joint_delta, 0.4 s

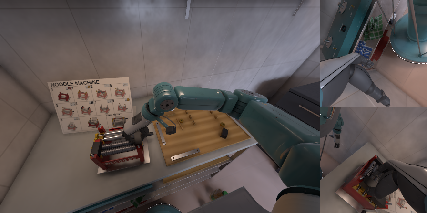R joints 77 33 -74 119 74 -64 -3, 393 -5 967, 8 0 -100, 9 100 1, 21, tips 15 28 124, 21 64 125, 5 65 124. L joints -55 20 0 110 0 -35 1, 25 337 610, -38 27 -89, -88 21 43, 96, tips 15 12 123, 21 -106 124, 4 -106 125. Torso joints 299. Base. Head -17 43. Camera 150 -25 1358, 69 -22 -69, -30 -95 0

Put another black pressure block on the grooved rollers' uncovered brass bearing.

R484494497454542503465485t503521493i499486495m500493497 L500500500500499500500500t500500500
